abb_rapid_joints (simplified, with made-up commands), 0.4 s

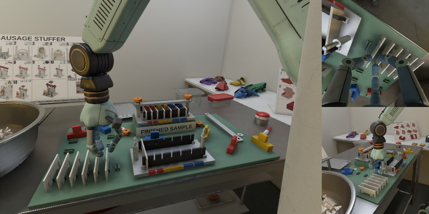R joints -35 23 109 -7 42 -43, 369 265 944, 0 0 -100, 12 99 0, 19, tips 0 -17 147, 15 9 146, -15 9 147. Torso joints 275. Base. Camera -62 267 1225, 86 -36 -35, -38 -92 2
MoveAbsJ [-34.9,22.7,109.2,-7.1,41.7,-42.9], v10, fine, tool0;
g_MoveTo 18.7;
Set_thumb [0.0,-17.4,146.8];
Set_index [14.8,8.8,146.3];
Set_middle [-15.0,8.8,146.6];
Set_torso [274.9];
Set_base [0.0,0.0,0.0];

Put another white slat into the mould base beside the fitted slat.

MoveAbsJ [-34.7,23.5,109.8,-7.2,40.0,-42.9], v30, fine, tool0;
g_MoveTo 19.3;
Set_thumb [0.0,-18.0,146.7];
Set_index [14.9,9.4,146.7];
Set_middle [-15.2,8.9,146.2];
Set_base [-0.1,-0.1,0.0];
